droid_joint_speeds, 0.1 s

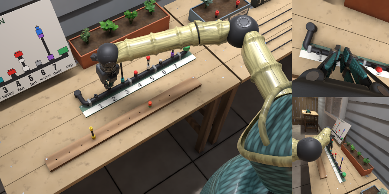R joints 97 14 80 90 83 77 -110, 801 141 83, 25 3 -97, 13 -99 0, 12. Torso joints 565. Camera -13 351 1159, 51 -25 -82, -44 -90 0

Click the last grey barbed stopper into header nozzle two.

[-0.02, -0.01, -0.02, -0.01, -0.02, -0.02, 0.00, 1.00, 0.000]
